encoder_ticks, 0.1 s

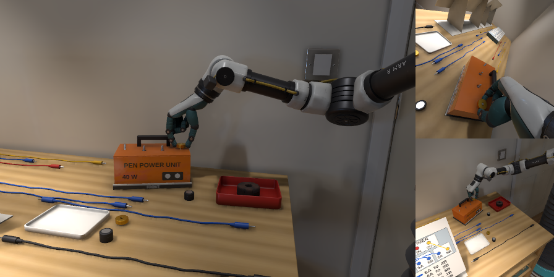R joints 17 60 91 53 -68 11, 494 -561 927, 0 0 -100, 98 -18 0, 9, tips 14 30 124, 16 66 125, 6 44 66, -10 41 59, -21 40 54. Torso joints 322. Base. Camera 454 262 1138, -4 -97 -23, -100 3 3
2237,2735,3080,2656,1279,2178,9,14,30,124,16,66,125,6,44,66,-10,41,59,-21,40,54,322,0,0,2048

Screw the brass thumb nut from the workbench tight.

2279,2624,3108,2365,1133,2485,0,15,43,120,17,52,121,6,44,64,-10,41,57,-21,41,52,322,0,0,2048
